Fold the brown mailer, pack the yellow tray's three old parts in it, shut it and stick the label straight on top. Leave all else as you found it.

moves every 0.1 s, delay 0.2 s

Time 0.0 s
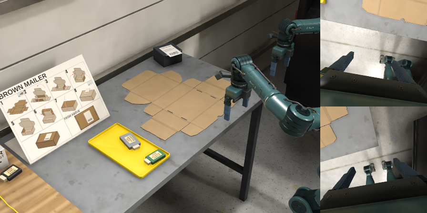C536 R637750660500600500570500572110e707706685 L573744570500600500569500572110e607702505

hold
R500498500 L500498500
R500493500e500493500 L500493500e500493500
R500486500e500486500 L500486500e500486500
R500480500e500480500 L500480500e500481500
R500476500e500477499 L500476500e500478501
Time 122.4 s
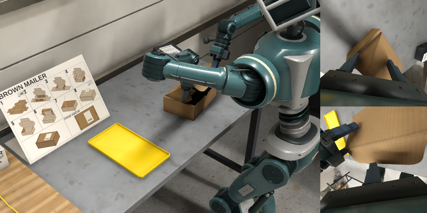C536 R555741630473587458547550573000e631686697 L524752624492593537493463592081e496674542

R485521510 L503502496499499500500
R483519511 L506503494499497499500
R489515508 L508505493498498497500
R497513502 L507507495497500496500
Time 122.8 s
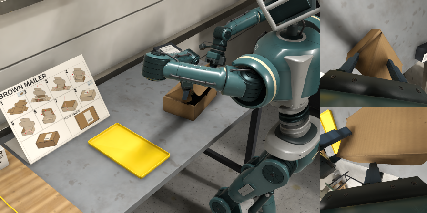C536 R550749633474586457545550574000e628692696 L524752623491593536492463592081e496674542

R502513499e499502499 L506508496496501495500e500500503
R503514498 L505508497496500494500
R503513498 L505508497496500495500
R503513498 L504508497496500495500
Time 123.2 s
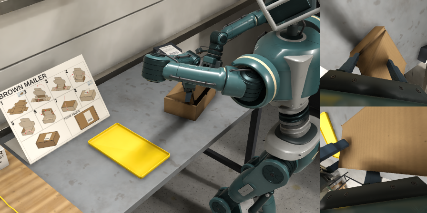C536 R549755633474587457545550574000e627693696 L527755621497594533488467594080e496674542

R502508499 L503505498
hold
hold
hold
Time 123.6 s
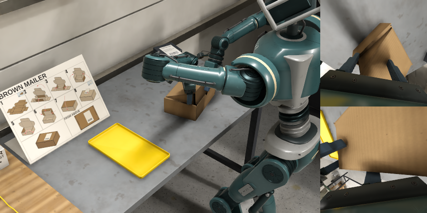C536 R550760633474587457545550574000e627695696 L528757621502595530486471595080e496676543

R508494503
R516486507 L500501499499500500500
R521477514 L501502499496499500500
R522471521 L503504498492497500500
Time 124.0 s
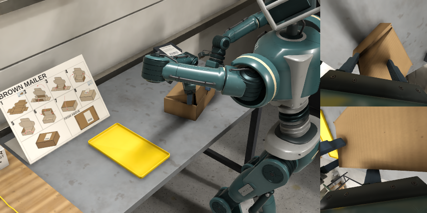C536 R554757634473587457545550574000e631694697 L528757621502595530486471595081e496676543

R521467526 L504505496489496500500
R518469527500501500532 L505507496486495501500
R510479528499506502500 L505510496485495503500
R502491529497512505500 L504512497485496504500
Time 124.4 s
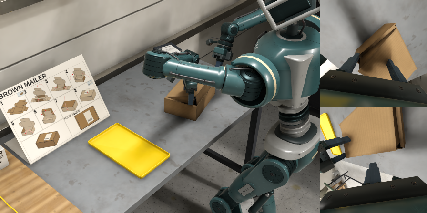C536 R562744645473586458546550573000e646688699 L530759620500599516481485597080e497675550

R498497530496516506500e530499498 L502511498488498503500
R497497531497517506500 L501508499491500503500e506499518
R497496530497516506500 Le505497512
R497497530497516507500 L500501499
